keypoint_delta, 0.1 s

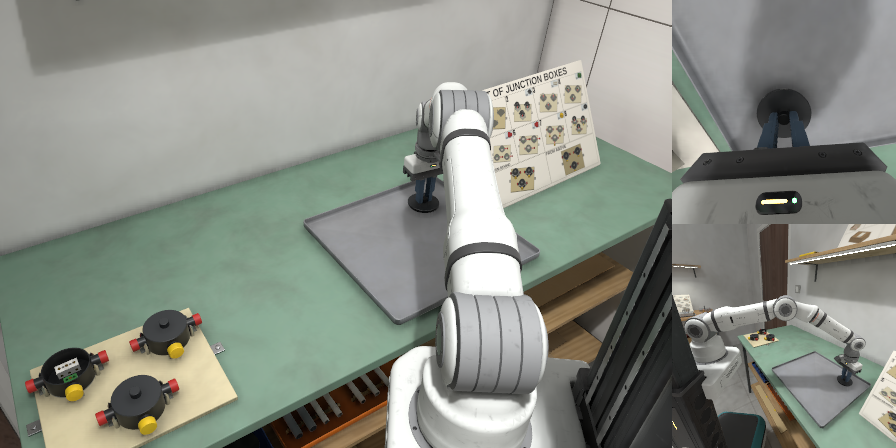R 226 796 1166, 0 100 1, -92 0 -39, 16. Base. Camera 824, 0 60 80, 100 0 0

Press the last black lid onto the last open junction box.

R500489499486500494514500506 B500500500
